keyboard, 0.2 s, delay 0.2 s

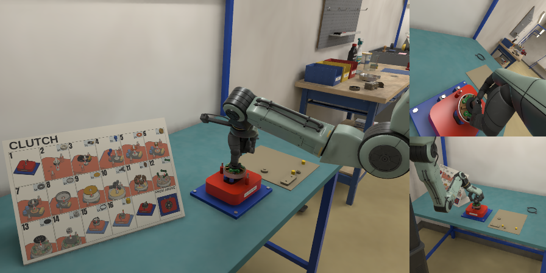R 115 466 892, -1 100 0, 33 0 94, 6, tips 22 38 128, 24 72 131, 8 54 76, -13 51 68. Base. Camera 587, 1 39 92, 100 -3 0

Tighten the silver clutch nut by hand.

> a1 r1 s1 e17 x6
